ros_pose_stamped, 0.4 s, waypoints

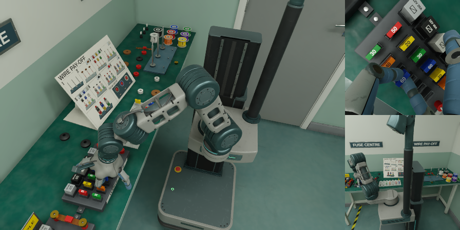R 433 -368 80, -5 -26 -97, -100 1 5, 1, tips 0 -10 155, 99 0 155, 0 10 156, -97 0 156. Base. Camera 839 -46 869, -70 -14 -70, -24 97 5
pose: {position: {x: 0.4332, y: -0.3677, z: 0.0797}, orientation: {x: 0.700, y: -0.702, z: 0.074, w: 0.108}}
gripper: {position: 0.0009}
thumb: {thumb_x: 0.0000, thumb_y: -0.0104, thumb_z: 0.1553}
index: {index_x: 0.0993, index_y: 0.0000, index_z: 0.1550}
middle: {middle_x: 0.0000, middle_y: 0.0095, middle_z: 0.1563}
ring: {ring_x: -0.0974, ring_y: 0.0000, ring_z: 0.1559}
base: {forward: 0.0000, left: 0.0000, turn_left: 0.000}

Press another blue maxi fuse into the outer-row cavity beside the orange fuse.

pose: {position: {x: 0.4328, y: -0.3674, z: 0.0652}, orientation: {x: 0.700, y: -0.702, z: 0.075, w: 0.108}}
gripper: {position: 0.0000}
thumb: {thumb_x: 0.0000, thumb_y: 0.0165, thumb_z: 0.1353}
index: {index_x: 0.0971, index_y: 0.0000, index_z: 0.1562}
middle: {middle_x: 0.0000, middle_y: -0.0333, middle_z: 0.1159}
ring: {ring_x: -0.0970, ring_y: 0.0000, ring_z: 0.1560}
